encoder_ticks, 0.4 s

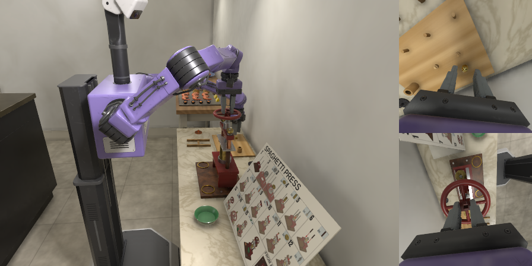R joints 134 21 66 92 -17 -103 4, 464 -42 337, 0 0 -100, -100 2 0, 24. L joints 94 40 62 58 -49 -83 -3, 626 358 58, 0 0 -100, 66 75 0, 38. Torso joints 715. Base. Camera 229 -991 673, 12 90 -41, 99 -12 1
3574,2284,2802,3096,1849,882,2088,24,3113,2498,2756,2704,1487,1102,2015,38,715,0,0,2048

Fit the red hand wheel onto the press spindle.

3565,2286,2797,3109,1831,901,2085,0,3114,2499,2755,2706,1486,1102,2016,38,715,0,0,2048
